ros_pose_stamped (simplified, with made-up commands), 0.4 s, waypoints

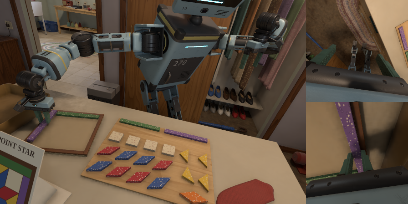R 87 -796 815, -6 4 -100, -53 -85 0, 23. L 406 149 1112, 0 0 -100, 0 -100 0, 110. Base. Camera 859 -741 1362, -69 49 -53, 52 85 11
right_pose: {position: {x: 0.0869, y: -0.7958, z: 0.8155}, orientation: {x: -0.961, y: 0.273, z: 0.033, w: 0.012}}
right_gripper: {position: 0.0229}
left_pose: {position: {x: 0.4063, y: 0.1487, z: 1.1117}, orientation: {x: 1.000, y: 0.000, z: 0.001, w: 0.001}}
left_gripper: {position: 0.1100}
base: {forward: 0.0000, left: 0.0000, turn_left: 0.000}

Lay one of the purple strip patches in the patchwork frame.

right_pose: {position: {x: 0.0865, y: -0.7941, z: 0.8099}, orientation: {x: -0.961, y: 0.274, z: 0.034, w: 0.008}}
right_gripper: {position: 0.0201}
left_pose: {position: {x: 0.4064, y: 0.1488, z: 1.1117}, orientation: {x: 1.000, y: 0.000, z: 0.001, w: 0.001}}
